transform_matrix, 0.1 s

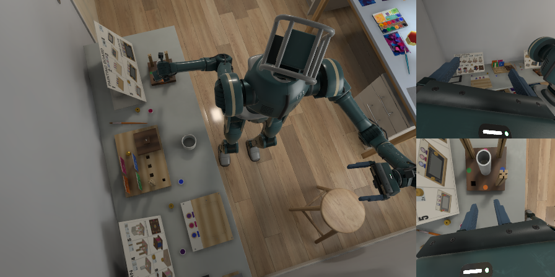R -266 -485 166, -36 -7 -93, -24 97 2, 36. L 503 140 577, -9 -99 -7, -97 11 -24, 110. Base. Camera 561 -428 1571, -29 8 -95, 18 98 3
right matrix: -0.900 -0.243 -0.362 -0.266 -0.233 0.970 -0.070 -0.485 0.368 0.022 -0.930 0.166; gripper: 0.036
left matrix: -0.244 -0.965 -0.094 0.503 -0.044 0.108 -0.993 0.140 0.969 -0.239 -0.069 0.577; gripper: 0.110
base: 0.000 0.000 0.000

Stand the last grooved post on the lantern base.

right matrix: -0.867 -0.384 -0.318 -0.209 -0.370 0.923 -0.108 -0.510 0.334 0.024 -0.942 0.167
left matrix: -0.244 -0.965 -0.094 0.503 -0.044 0.108 -0.993 0.140 0.969 -0.239 -0.069 0.578
